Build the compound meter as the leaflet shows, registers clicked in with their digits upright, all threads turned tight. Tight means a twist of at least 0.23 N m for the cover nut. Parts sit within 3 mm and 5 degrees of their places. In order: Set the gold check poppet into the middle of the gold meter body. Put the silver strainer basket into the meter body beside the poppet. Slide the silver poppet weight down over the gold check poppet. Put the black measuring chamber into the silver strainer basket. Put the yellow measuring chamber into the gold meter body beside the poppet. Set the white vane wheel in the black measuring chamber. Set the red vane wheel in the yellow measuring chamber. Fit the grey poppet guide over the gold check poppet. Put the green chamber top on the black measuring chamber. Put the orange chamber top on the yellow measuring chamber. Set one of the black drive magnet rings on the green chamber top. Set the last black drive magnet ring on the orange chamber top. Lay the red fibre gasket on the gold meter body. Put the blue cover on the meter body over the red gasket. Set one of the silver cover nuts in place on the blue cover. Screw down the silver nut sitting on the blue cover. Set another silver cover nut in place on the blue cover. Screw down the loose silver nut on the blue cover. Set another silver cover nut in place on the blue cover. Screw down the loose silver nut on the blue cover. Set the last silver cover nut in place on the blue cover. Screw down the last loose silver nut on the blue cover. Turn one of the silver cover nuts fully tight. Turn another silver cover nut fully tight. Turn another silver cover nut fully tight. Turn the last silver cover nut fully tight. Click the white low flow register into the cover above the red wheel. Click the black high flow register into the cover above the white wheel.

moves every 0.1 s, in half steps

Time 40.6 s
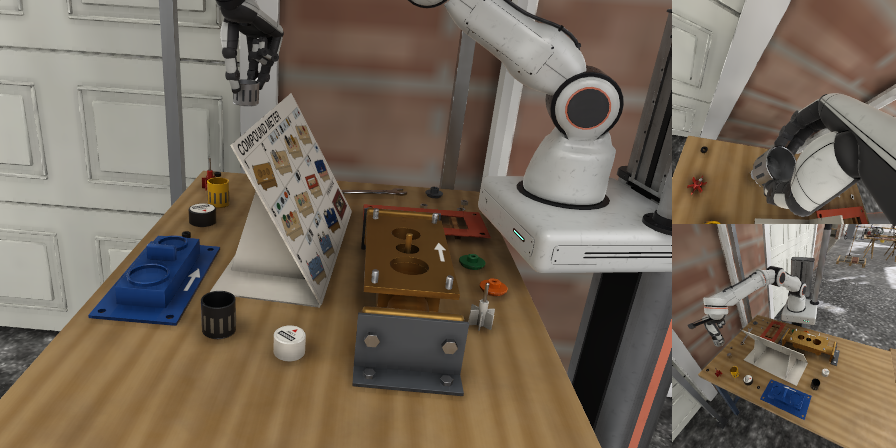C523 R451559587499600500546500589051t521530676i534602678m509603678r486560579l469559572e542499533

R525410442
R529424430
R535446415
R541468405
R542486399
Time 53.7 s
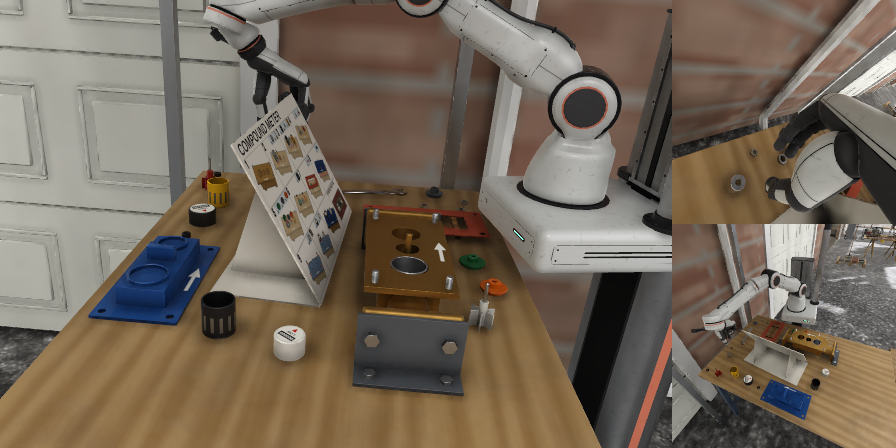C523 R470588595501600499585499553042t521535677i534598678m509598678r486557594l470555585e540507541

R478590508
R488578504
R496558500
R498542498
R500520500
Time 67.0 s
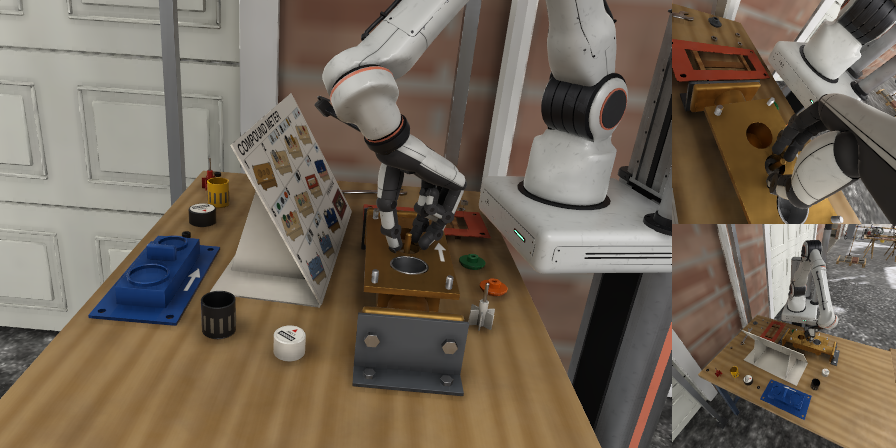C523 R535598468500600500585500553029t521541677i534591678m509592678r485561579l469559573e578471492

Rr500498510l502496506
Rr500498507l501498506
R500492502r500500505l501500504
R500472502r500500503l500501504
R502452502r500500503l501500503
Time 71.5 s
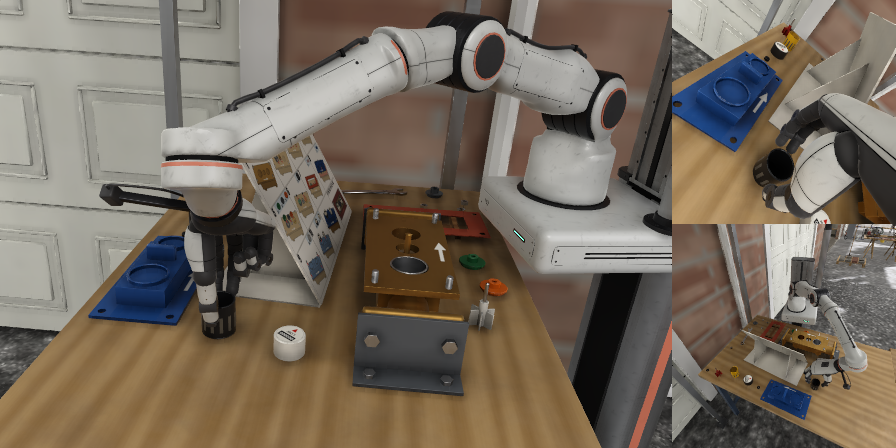C523 R462614439500600500505500600062t521525677i534608678m509608678r486557594l470556584e546523466

hold
hold
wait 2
Rt500503500i500497500m500497500
Rt500509500i500491500m500491500
Rt500512500i500488500m500487500
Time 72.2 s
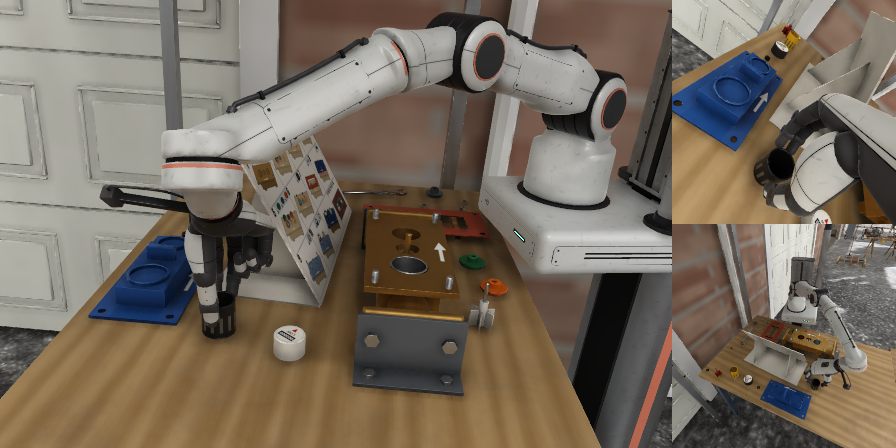C523 R462615439500600500505500600051t521530677i534602678m509603678r486557594l470556584e546524466

Rt500511500i500488500m500487500
Rt500501500i500494500m500499500
Rt501505499i499498499m500498498r500500499l500500499
Rt501512497i499497498m500496497r500500496l500500496
Rt502518496i499494498m500493497l501500496
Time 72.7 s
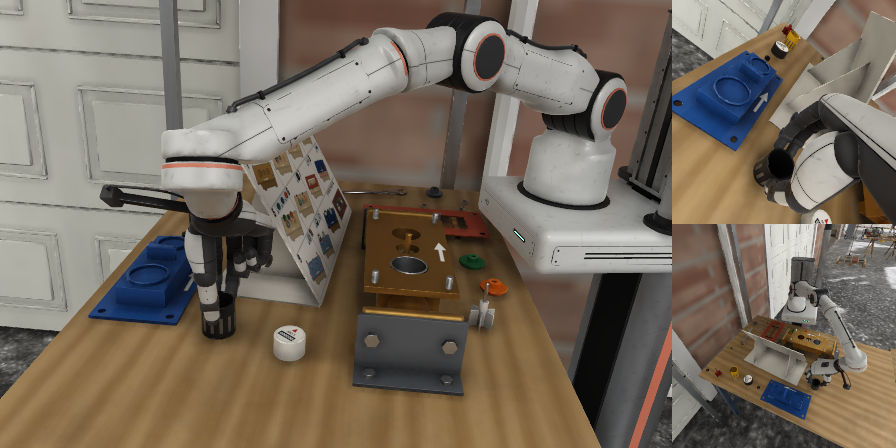C523 R462615439500600500505500600044t521533677i534598678m509598678r486557591l469556582e546524466

Rr500500496l501501496
Ri499491499m499491498r500500496l501501496
R502494504i499491498r500501496
R502470504t501515497r500501496l501501497
R506444504500504500500r500501496l500501497
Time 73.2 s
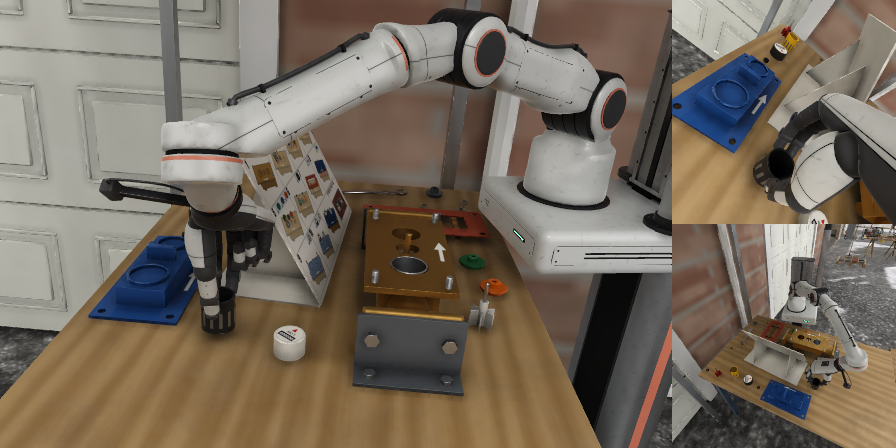C523 R462611439500600500505500600043t522533676i534597678m508597678r486558585l470557577e547522466

R522420506500512500500
R540410509500520500500r500501496l500501497
R562414513500526500500
R580428519502528498500
R594444521502530498500r499502498l500501498
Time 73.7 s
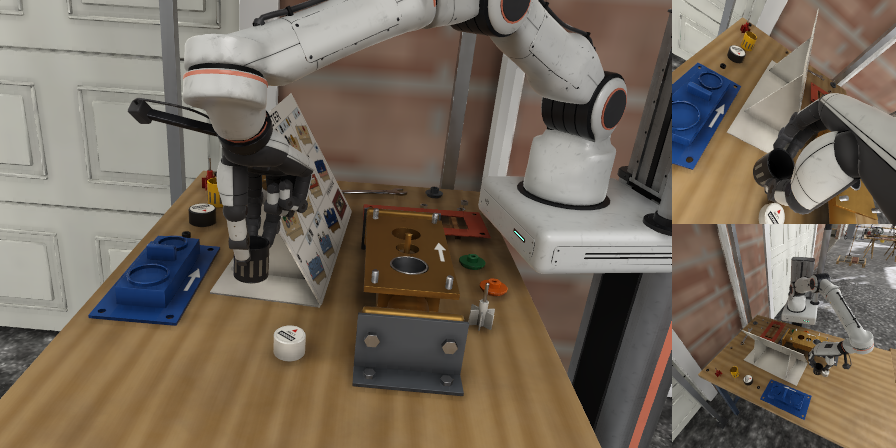C523 R477590442499600499526501597043t522533676i534597678m508597678r486558581l469559573e553505470

R602458522500534498500
R608470522500536498500
R608478522502534496500
R610486522502534496500
R612490524502534496500
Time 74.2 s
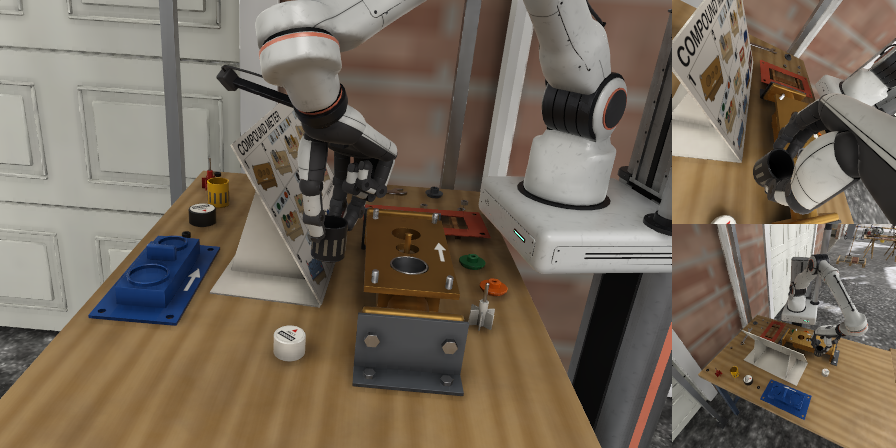C523 R503584447498600499553501585043t522533676i534597678m508597678r486560580l469560572e567485478

R610494524502532496500
R608498524500528496500
R596502520500522496500
R582504519500518496500
R558512513500512496500
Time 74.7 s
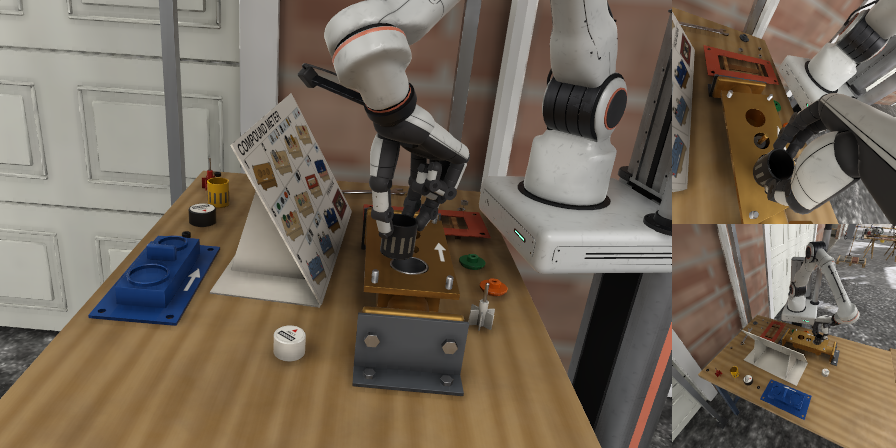C523 R530584452499600499572501570043t522533676i534597678m508597678r486560580l469560572e579473486

R538516509500508496500t500516496r500501499
R520510504
R508502504
hold
hold
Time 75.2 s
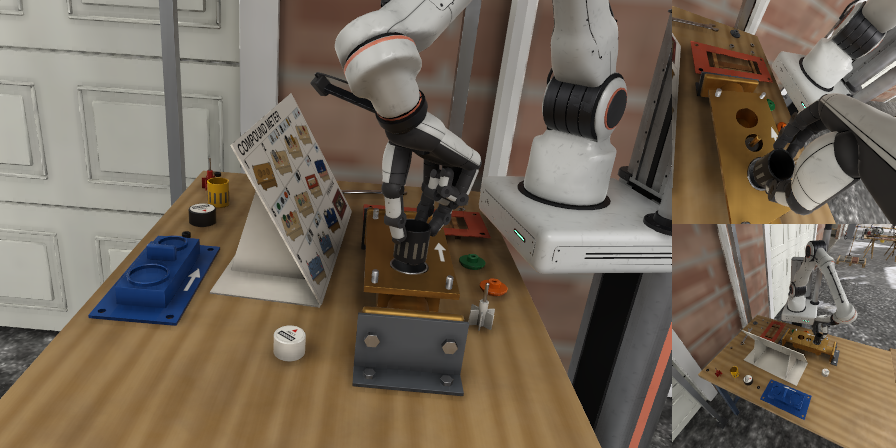C523 R534586453500600500573500568043t521533676i534597678m508597678r486561579l469560572e581472487

hold
R502502504
R502506506
R502510504
R502510502
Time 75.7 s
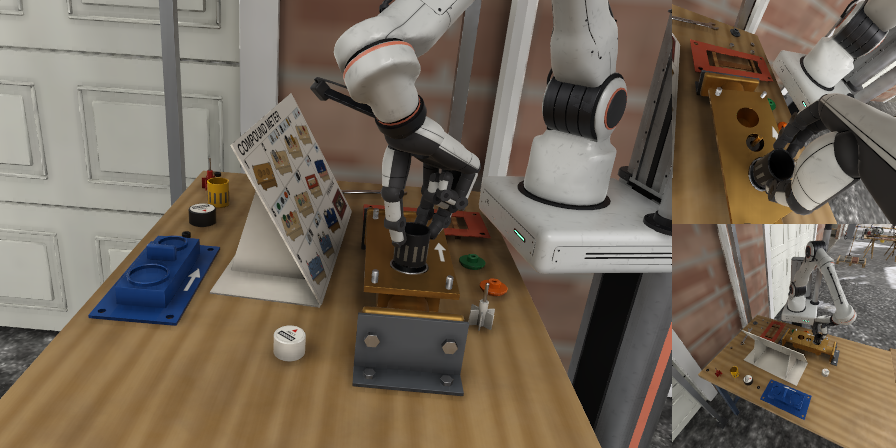C523 R534588453500600500574500568043t521533676i534597678m508597678r486561579l469560572e580472487

R502506502
R502504502
R502504502
R502504502
R500504504
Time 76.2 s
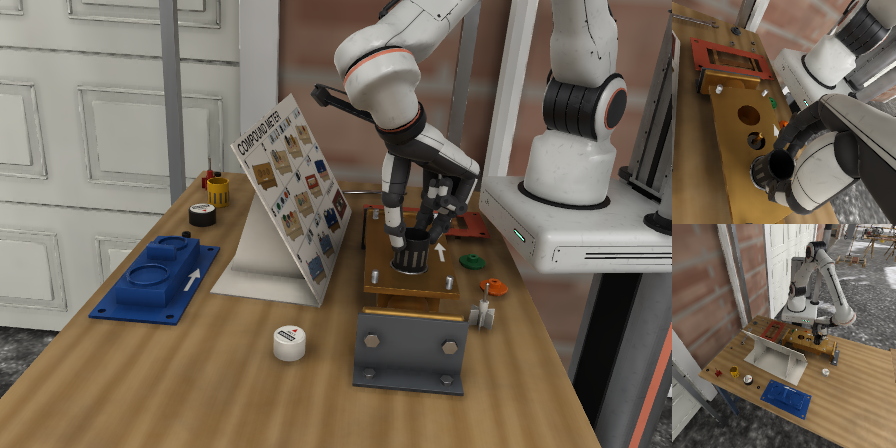C523 R534590453500600500573500568043t521533676i534597678m508597678r486561579l469560572e580473486

R500508504
R502510502
R502510502
R502508502
R502508504
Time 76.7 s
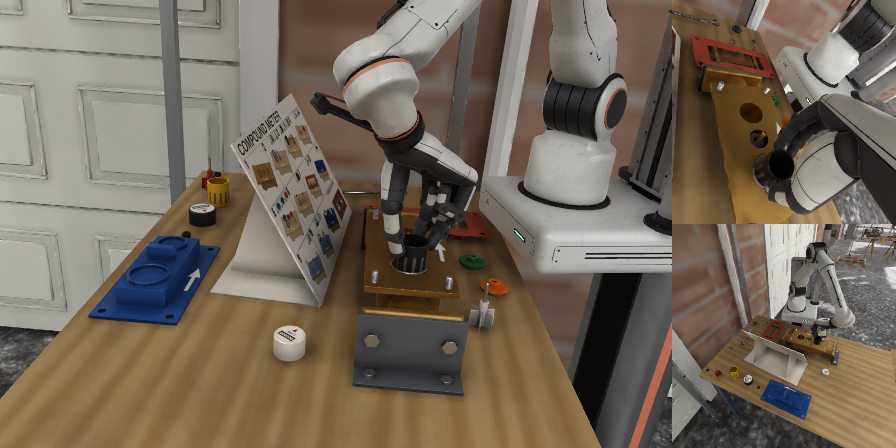C523 R534592453500600500573500568043t521533676i534597678m508597678r486561579l469560572e579473485

R502510504t502516497i498492498m501492497
R500510502
R500508502
R502508502
R502508502
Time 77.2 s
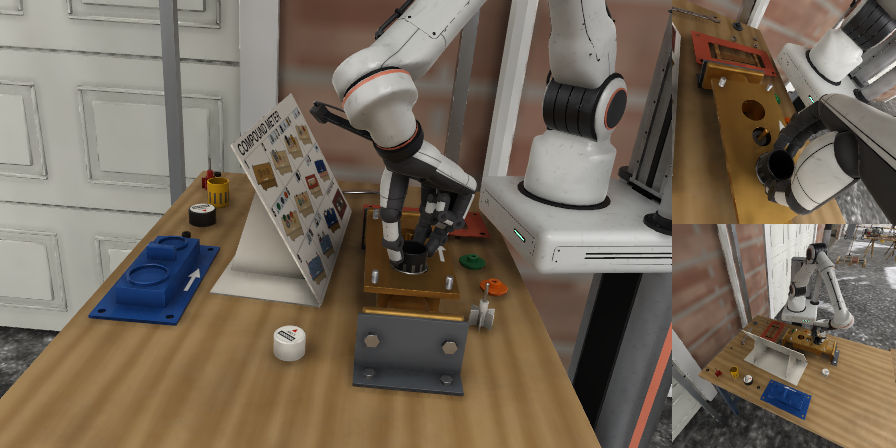C523 R534596453500600500573500568043t521533676i534597678m509597678r486561579l469560572e578474484

R500508502
R500510502
R502510502
R502508502
R502508502
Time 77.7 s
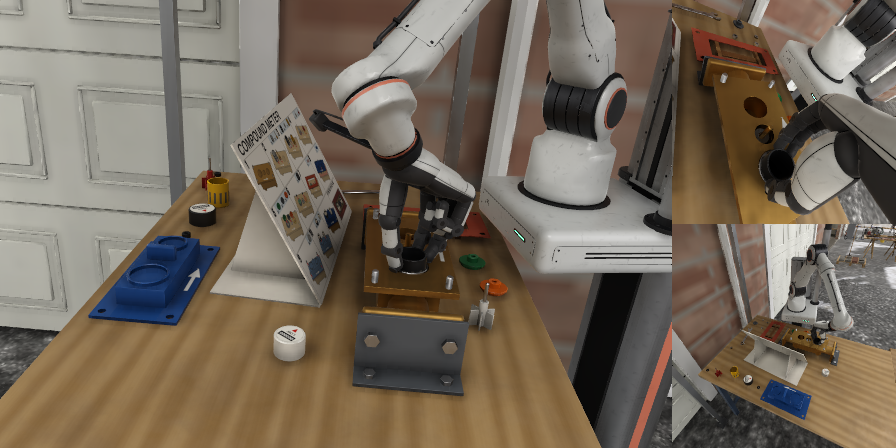C523 R534598453501600500574500568043t521533676i533597678m509597677r486561579l469560572e577475483

hold
R500498502m500493499
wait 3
R502500502
hold
Rt501512498i499495499m500495499
Rt500503500i500499500m500499500
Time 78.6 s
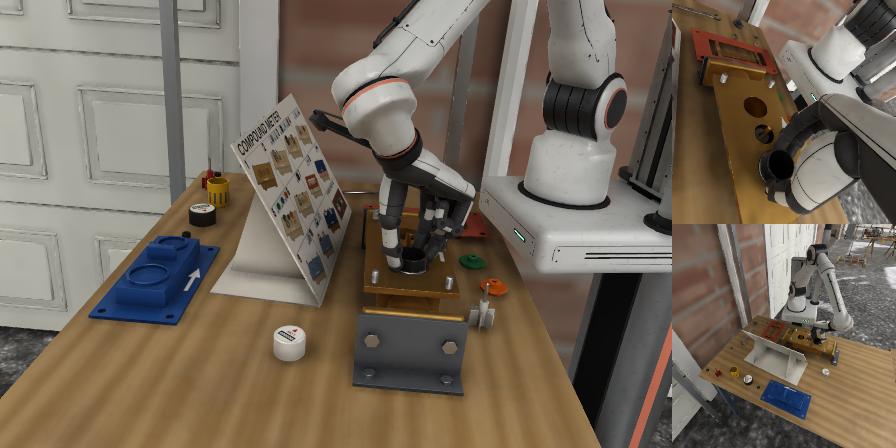C523 R534598453501600500573500568043t521533676i533597678m509597678r486561579l469560572e577475483

Rt500499500i500501500m500501500
Rt500499500i500502500m500502500
Rt500499500i500502500m500503500
Rt500498500i500503500
Rt500495500i500506500m500508501r500499502l500499502
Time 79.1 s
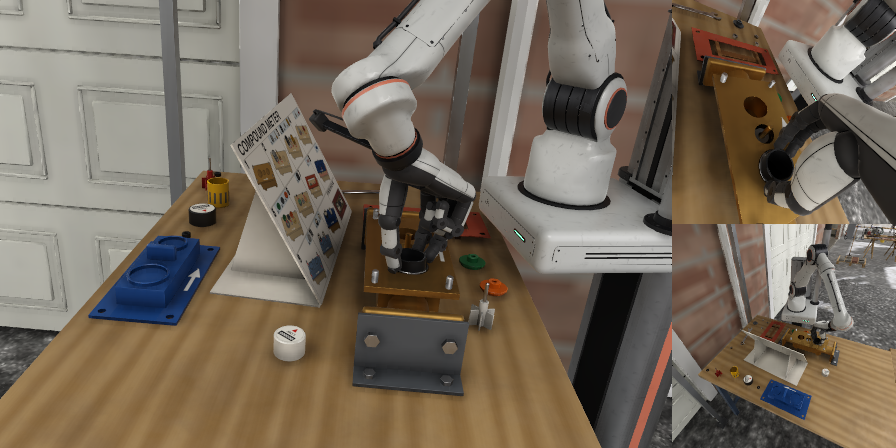C523 R534598453501600500573500568048t521530677i534600678m509600677r486561579l469560572e577475483

Rr500499505l501498505
Rt501495500i500504500r500498505l502496506
Rr500498509l501498507
R500494502r500499506l500499504
R500476502t500501500r500500505l500500502
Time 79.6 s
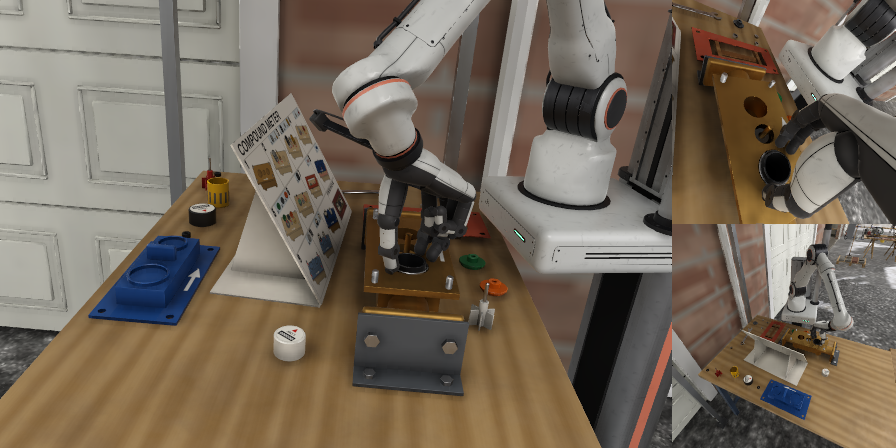C523 R534598453500600500573500568060t522525677i534605678m509606678r486558588l470556579e577475484

R502456502t500502500r500500503l500500502
R506446498r500500503l501500502
R510446494502500502500t500502500r500500503l501500502
R516466488r500499502l501500503
R518486484
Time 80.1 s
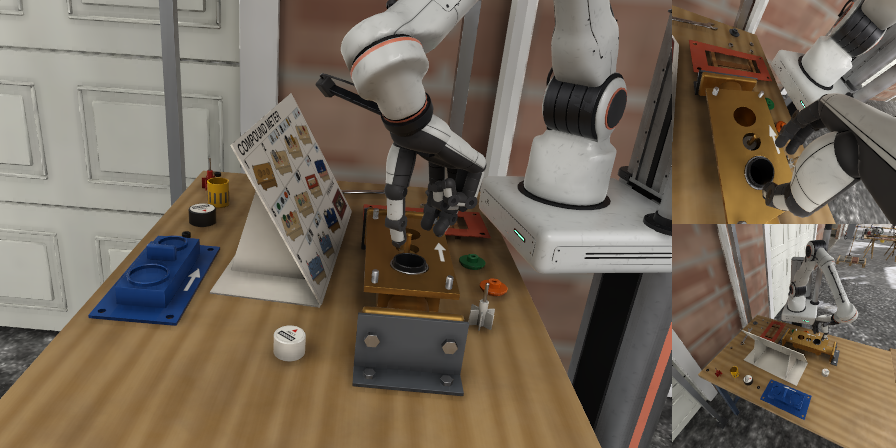C523 R536586451499600500573501568058t522527677i534605678m509606678r486558593l470556583e582471487

R512498492
R506498500
hold
hold
R500474502t499499500i500502500m500501500
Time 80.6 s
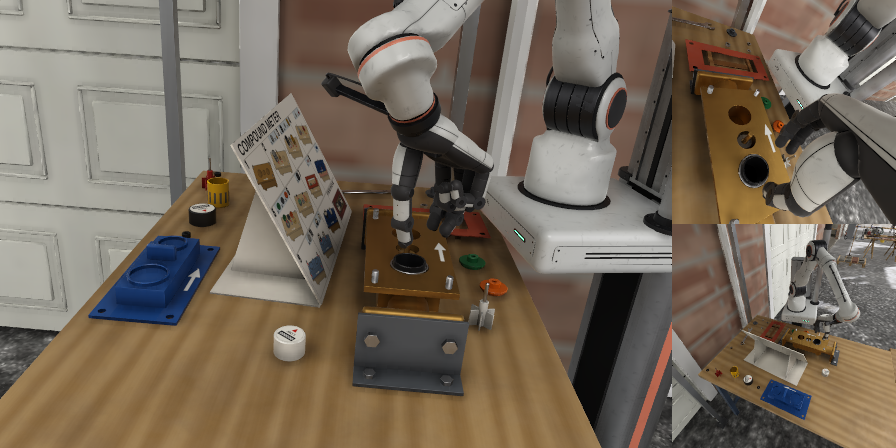C523 R537586450499600500573500568057t522527677i534605678m509606678r486557594l470556584e582471486

R498444504500498500500
R494418508500496500500
R488406512500494500500t500499500
R476402520500492500500
R466406531502492500500
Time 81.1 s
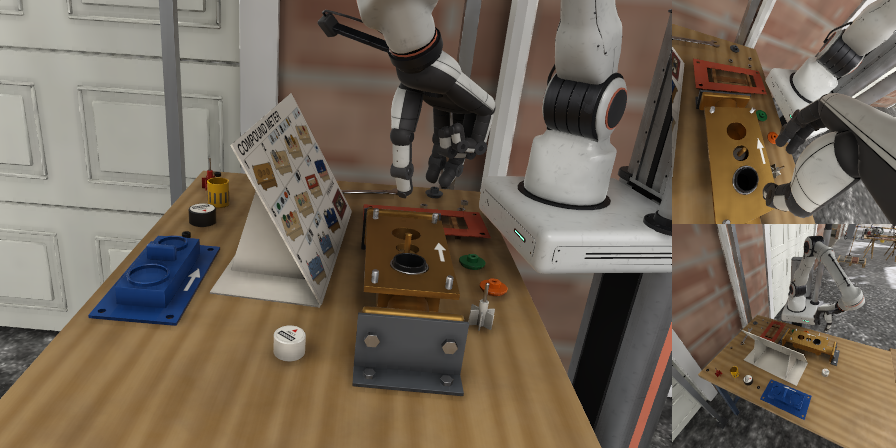C523 R534564453499600499570501571060t521526677i534607678m509607678r486557594l470556584e587467492

R451420541502492500500
R439434549502490500500
R427456559502490500500
R421474565502490500500
R417488569502490500500
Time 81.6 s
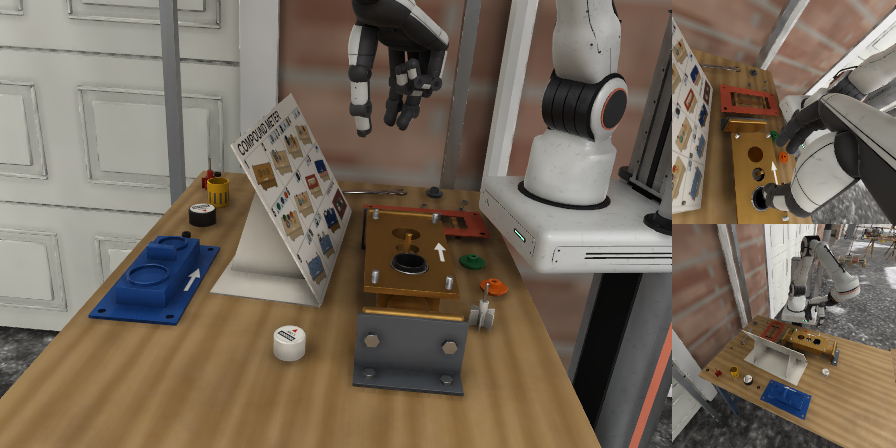C523 R517549466500600499563501577060t521526677i534607678m509607678r486557594l470556584e584468496

R417494571502488502500
R419498573502488502500
R421500575502490502500
R421500577502490502500
R421498579502488504500
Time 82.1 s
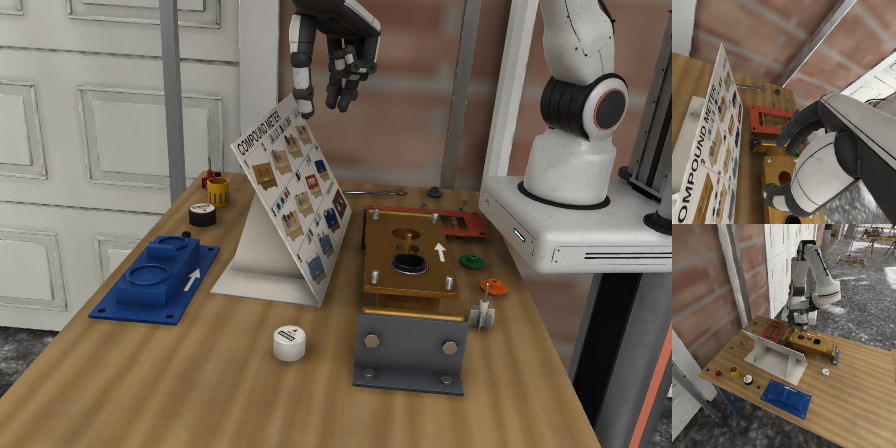C523 R495548485501600499555500583060t521526677i534607678m509607678r486557594l470556584e574472498

R425498579502488504500
R429498581502490502500
R431498583502492502500
R433498585500492502500
R433498587
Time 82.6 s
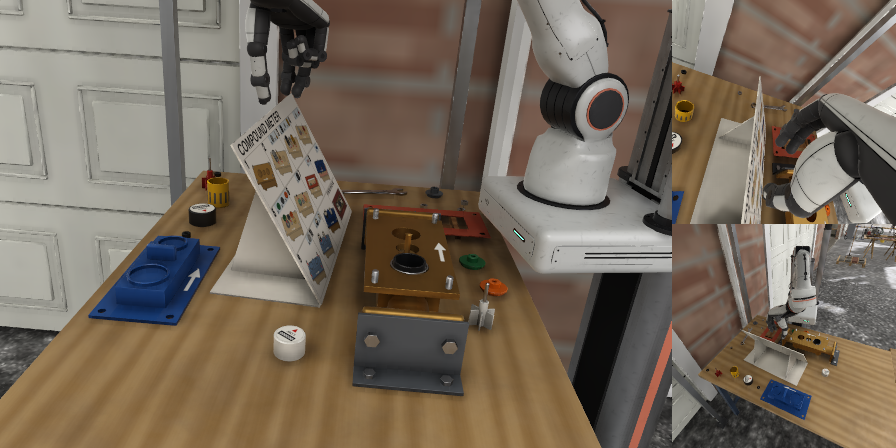C523 R477548505501600500549500587060t521526677i534607678m509607678r486557594l470556584e563477503

R435498591502496504500
R439500589
R439498591
R443498593
R445500595
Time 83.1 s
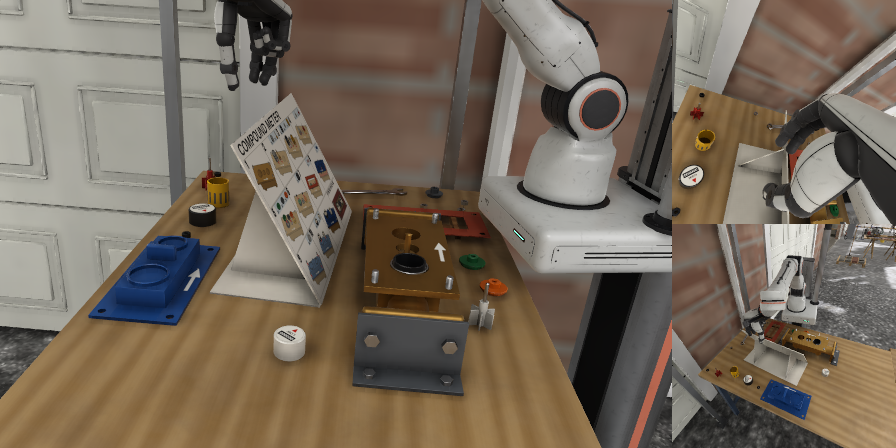C523 R458548531500600500547500588060t521526677i534607678m509607678r486557594l470556584e550487510

R447508595
R449518591
R453538583
R457560575
R465580563
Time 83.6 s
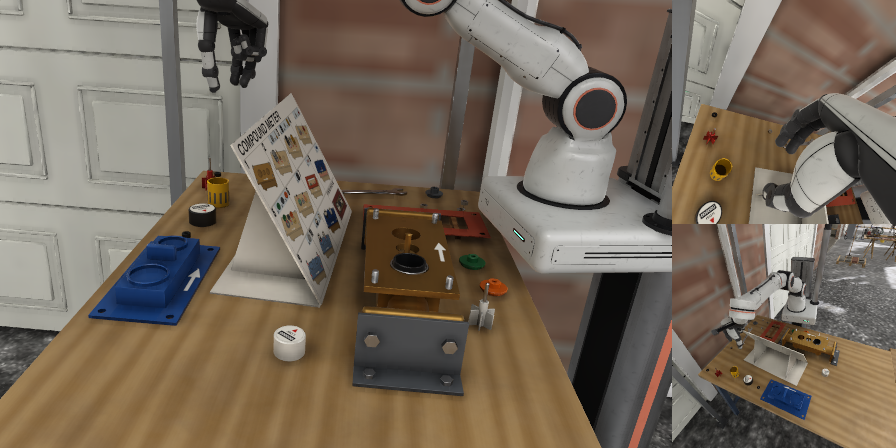C523 R445556554500600500546500589060t521526677i534607678m509607678r486557594l470556584e537505519

R473590550
R479596534
R484600526
R490604518
R492602512
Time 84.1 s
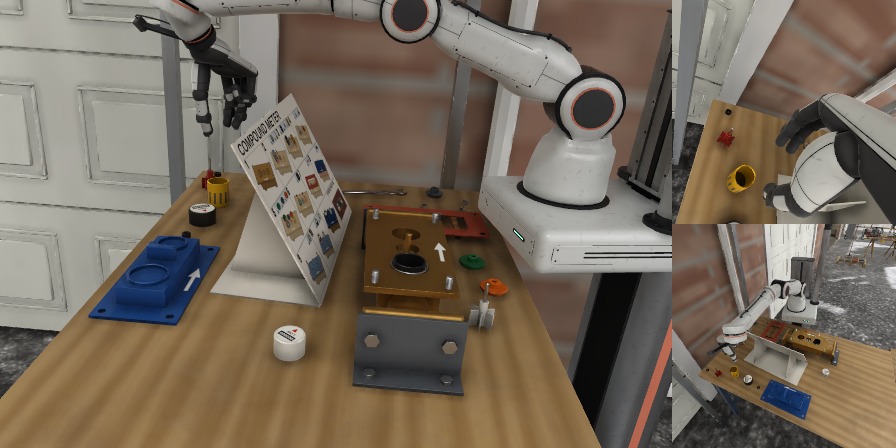C523 R440583564500600500547500589060t521526677i534607678m509607678r486557594l470556584e532515523

R496592508
R498580504
R500560502
R502542500
R502520500
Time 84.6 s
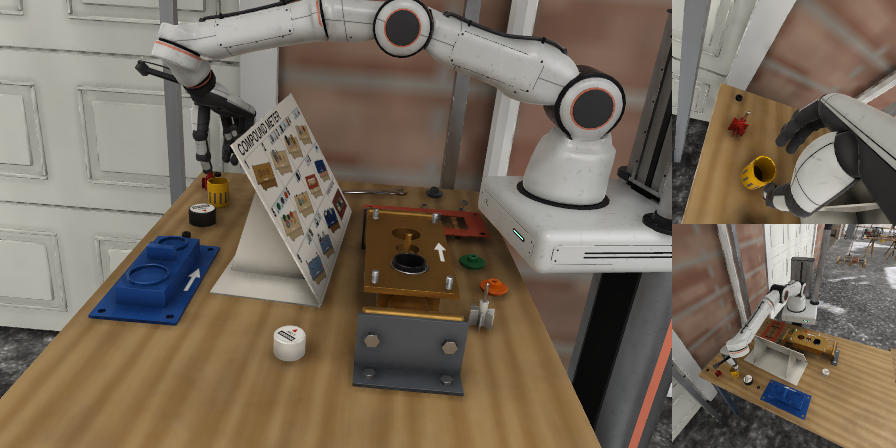C523 R439602565499600500547500589060t521526677i534607678m509607678r486557594l470556584e530521524

hold
hold
hold
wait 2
R504498500
hold
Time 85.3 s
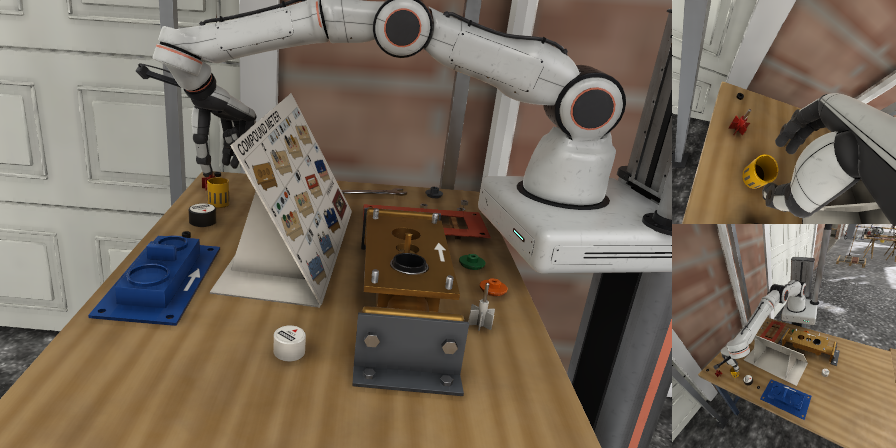C523 R439603565499600500546500589060t521526677i534607678m509607678r486557594l470556584e530521524

hold
hold
R500510502
R496522506
R496530506
R498528502
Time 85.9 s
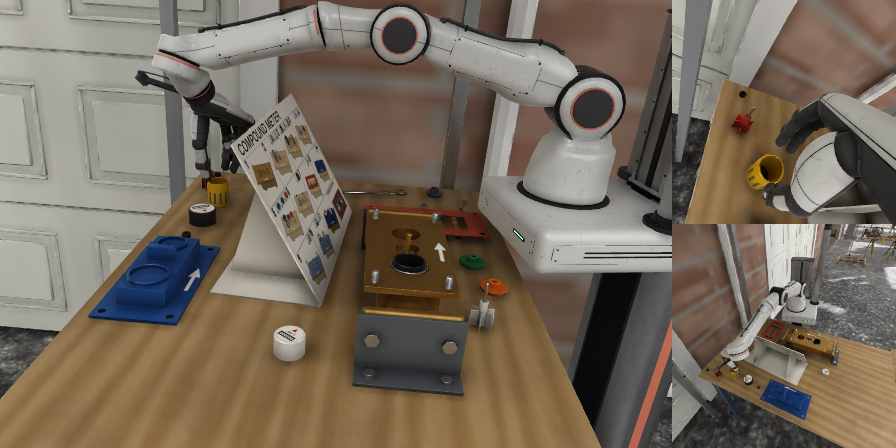C523 R438607566499600500547500589060t521526677i534607678m509607678r486557594l470556584e529525524

R502528500
R502526500500500500500
R502520500
R502512500
hold
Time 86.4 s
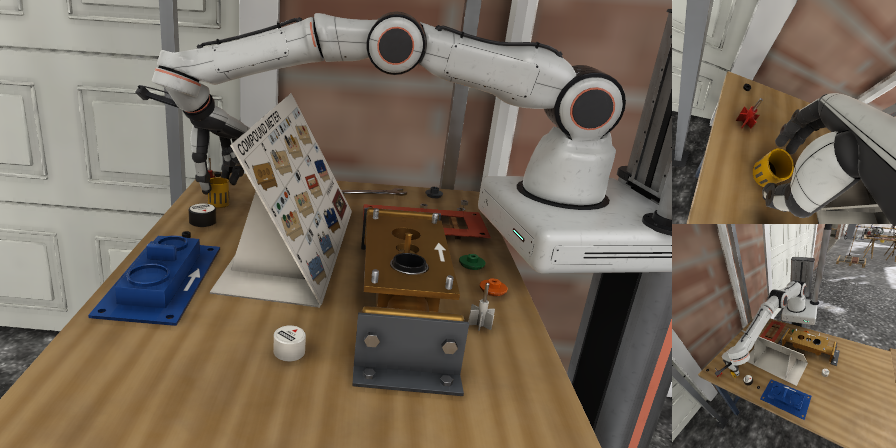C523 R438614566500600500547500589060t521526677i534607678m509607678r486557594l470556584e528528525

hold
hold
Rt500503500i500498500m499497500
Rt500509500i500492500m499491500
Rt500512500i500488500m500487500
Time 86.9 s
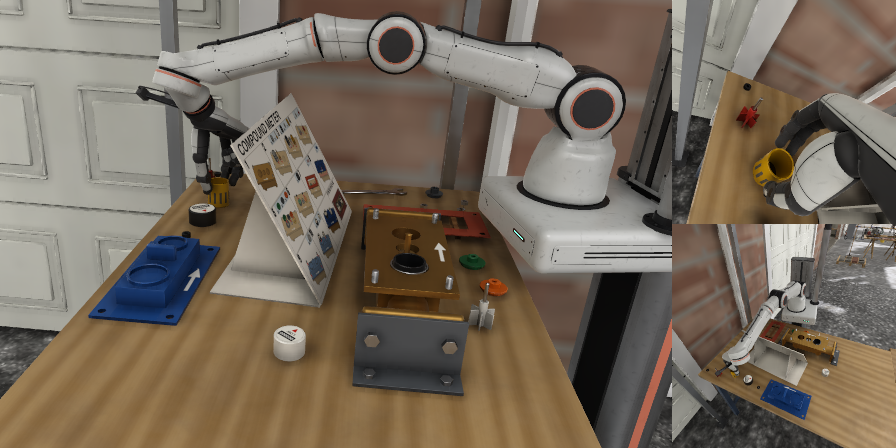C523 R438614566500600500547500589049t521531677i534602678m509601678r486557594l470556584e528528525

Rt500511500i500488500m500487500
Rt500509500i500490500m500499500
Rt500505498i499500499m500499498r500500499l500500499
Rt501512497i499498499m500496497r500500496l500500496
Rt502516496i498495498m500492497l501500496
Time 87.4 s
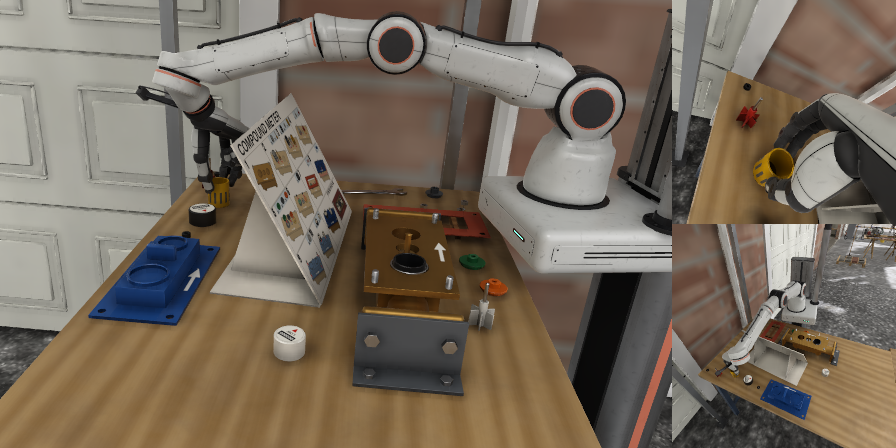C523 R438614566500600500547500588041t521535676i534599678m509598678r486557591l470556582e528528525

Rt502514497r500500496l501501496
Rt502515496i499491498m500490497r500500496l501501496
R502494500r500500496
R504472498t501515497r500501496l500501497
R504444498r500501496l500501497
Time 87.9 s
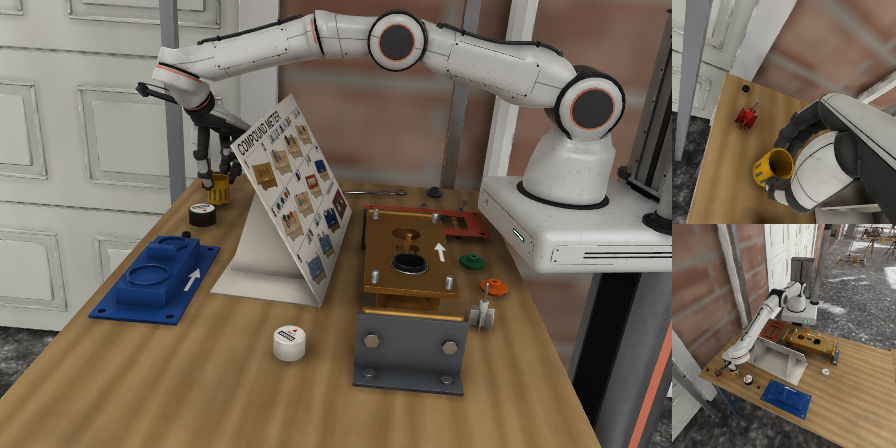C523 R438610566499600500547500588041t522535676i534597678m509596678r486557585l470558577e529527524

R504414498
R508400498t500517496m499492498r499501496l500501497
R512392494500502500500
R516394490
R520394486500502498500r500502498l500501499
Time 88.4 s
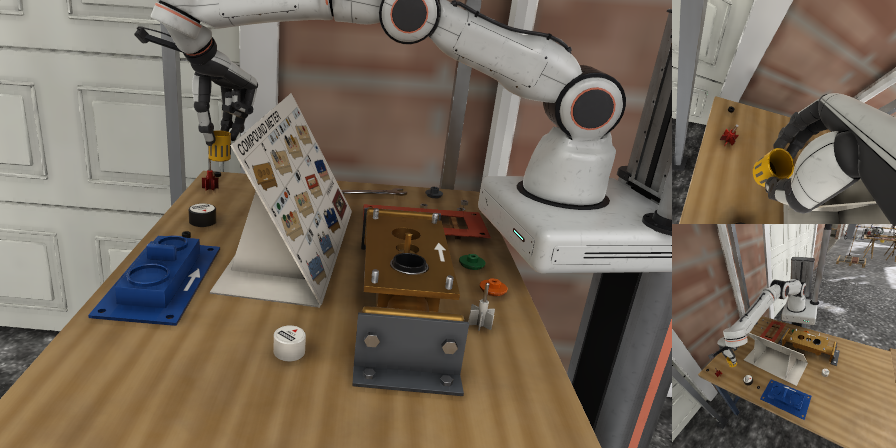C523 R440586564499600500547500588040t521535676i534597678m508596678r486558581l469559573e532515524

R524394482500502498500
R530396478500504498500
R536398473r499502499
R543404467500502500500
R549408463500502500500
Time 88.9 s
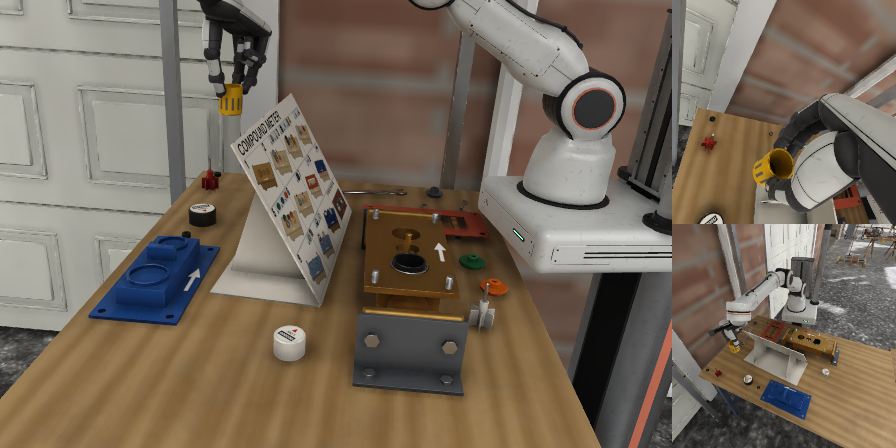C523 R449555557498600500549500587040t521535676i534597678m508596678r485561579l469560573e540500521

R557414457500504498500
R561422451
R567432445498502498500
R573438443498504498500
R577448439500504496500
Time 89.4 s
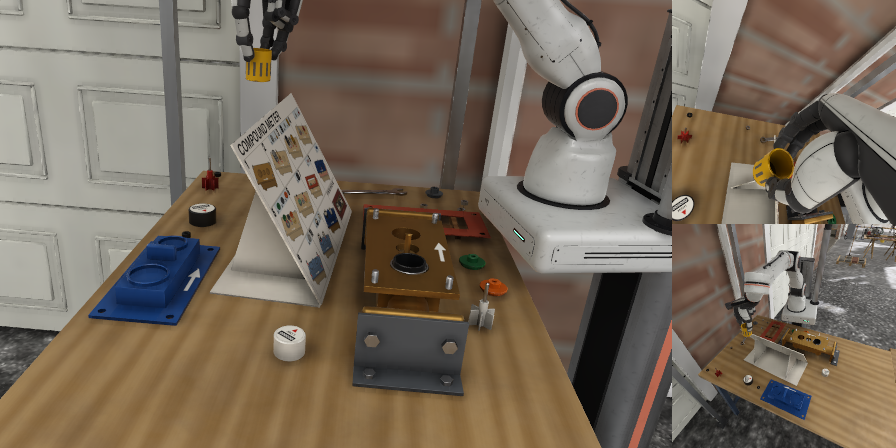C523 R464537544498600500552501586040t521535676i534597678m508596678r485561579l469560573e556482515

R579460437500504496500
R583470435
R585474435500504498500
R585482431
R585488431498504496500
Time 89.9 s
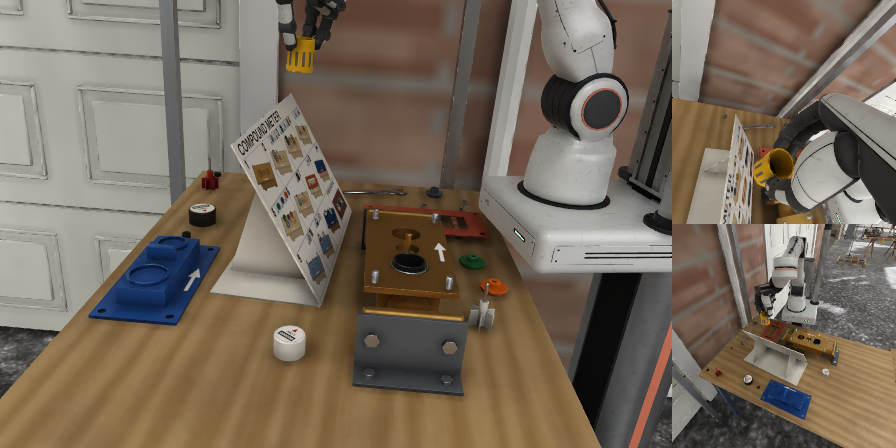C523 R487529524498600501554501584040t521535676i534597678m508596678r485561579l469560573e575469511

R587496431
R587500431500504496500
R587508431
R585516433498504496500
R583526433
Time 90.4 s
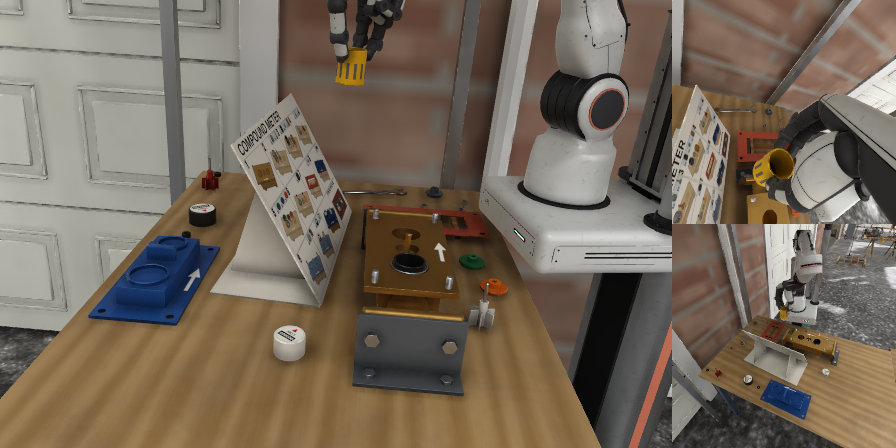C523 R510530505498600501557501582040t521535676i534597678m508596678r485561579l469560573e593462510

R579536437
R575550441500504498500
R571562445
R561572451498502498500
R551582459496502496500
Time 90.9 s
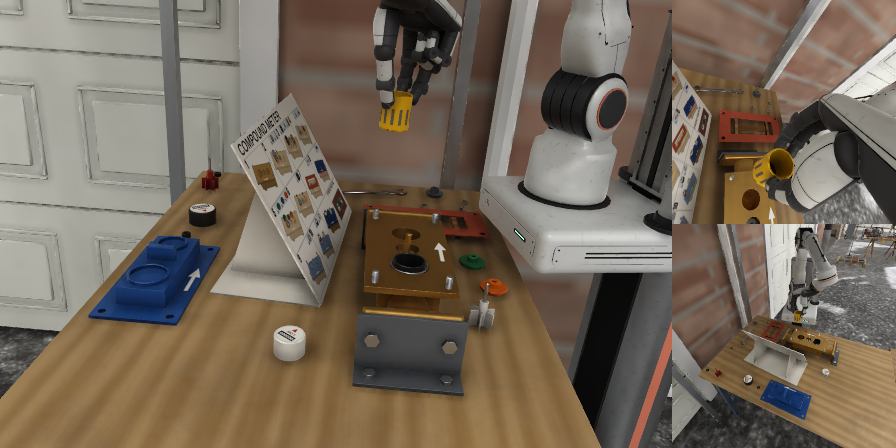C523 R529547489498600501559500581040t521535676i534597678m508596678r485561579l469560573e601461510

R543592465
R534596473498502498500
R526600482498504500500
R518602488
R512592494
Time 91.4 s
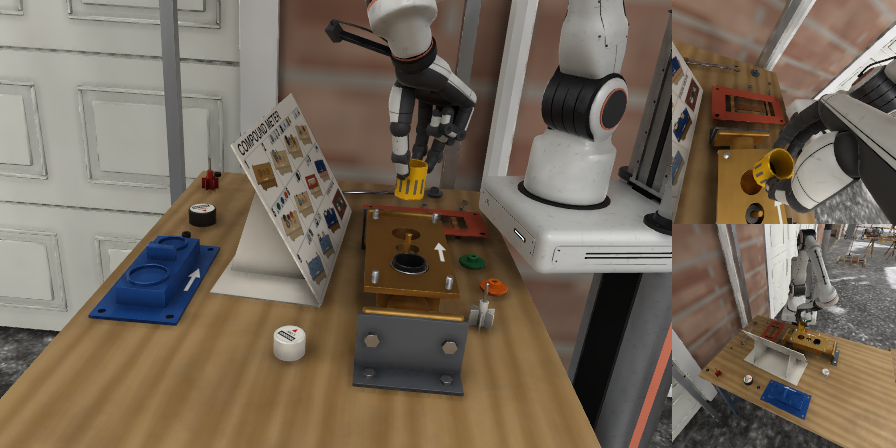C523 R536574483499600501561499580040t521535676i534597678m508596678r485561579l469560573e597462505

R506578498
R504558500
R502540500
R500520502
hold
